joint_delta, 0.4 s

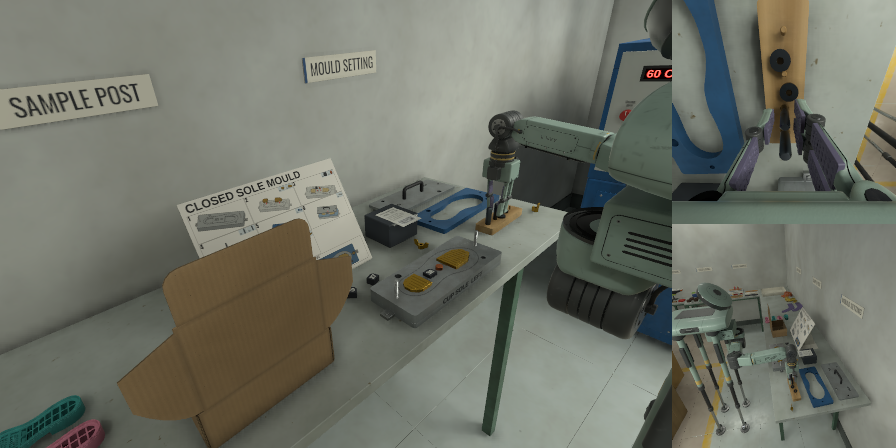R joints 91 103 -84 86 -78 97 86, 611 -406 63, 0 0 -100, -100 -2 0, 25. Torso joints 558. Base. Camera 116 555 531, 73 -52 -44, -62 -78 -9

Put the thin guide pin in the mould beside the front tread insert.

R501498499502499498501475 B500500500
